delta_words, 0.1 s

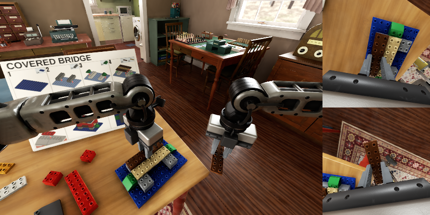R 182 365 243, -1 100 0, 92 0 -40, 25. L -49 355 242, 0 100 0, 68 0 -73, 25. Base. Camera 406, 0 62 79, 100 0 0

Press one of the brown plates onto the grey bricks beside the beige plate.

R right 0 close 24 L down 3 near 1 tipaway 0 close 25 B500500500
